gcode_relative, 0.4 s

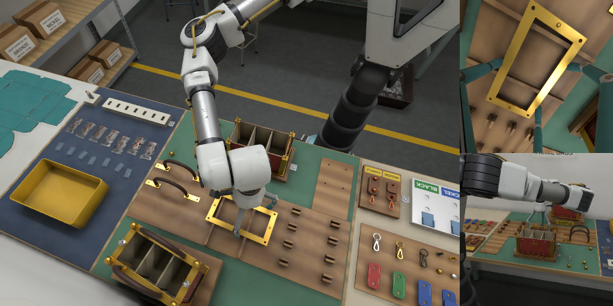R 559 -174 14, 0 0 -100, -99 -10 0, 122, tips 0 -74 199, 53 36 200, -53 36 200. Base. Camera 773 -84 740, -44 -28 -86, -49 87 -4

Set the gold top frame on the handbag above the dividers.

G91 G1 X-1.8 Y0.0 Z8.4 A0.0 B0.0 C0.0 S100.1
